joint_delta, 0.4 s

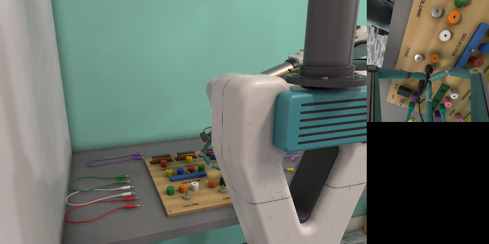R joints 106 38 -116 123 88 -74 90, 491 -122 39, -1 -8 -100, 99 -12 0, 11, tips 0 -12 165, 6 9 165, -10 7 165. Torso joints 333. Base. Camera -292 259 516, 91 -28 -31, -29 -96 -1

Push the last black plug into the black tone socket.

R497531510511497528482504t500498502i505499502m498500502 B500500500
